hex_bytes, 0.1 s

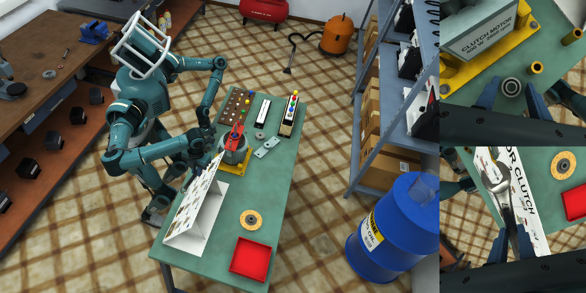R -52 1050 761, 0 100 0, 88 0 -48, 17. L -9 1362 1172, 18 87 -46, -93 0 -37, 45. Base. Camera 2150, 3 76 65, 100 -4 0

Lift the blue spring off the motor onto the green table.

800800800800800800FFF89B8196F080E7FE7E697A800800800
